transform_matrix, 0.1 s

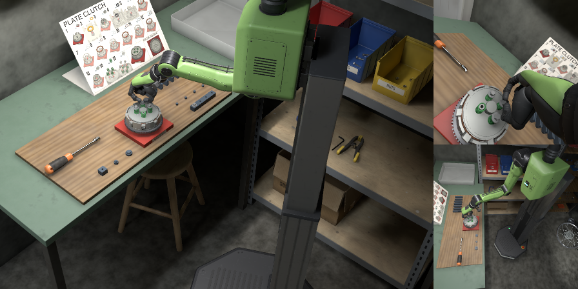R 489 -249 964, 0 0 -100, 96 -27 0, 0, tips 14 36 107, 23 55 109, 7 44 70, -10 41 62. Base. Camera -66 1304 2317, 13 -71 -69, -98 -21 4
matrix: 0.274 0.962 0.002 0.489 0.962 -0.274 0.000 -0.249 0.001 0.002 -1.000 0.964; gripper: 0.000; thumb: 0.014 0.036 0.107; index: 0.023 0.055 0.109; middle: 0.007 0.044 0.070; ring: -0.010 0.041 0.062
base: 0.000 0.000 0.000

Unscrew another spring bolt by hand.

matrix: 0.273 0.962 0.001 0.489 0.962 -0.273 0.000 -0.249 0.000 0.001 -1.000 0.963; thumb: 0.010 0.038 0.106; index: 0.025 0.053 0.108; middle: 0.007 0.045 0.069
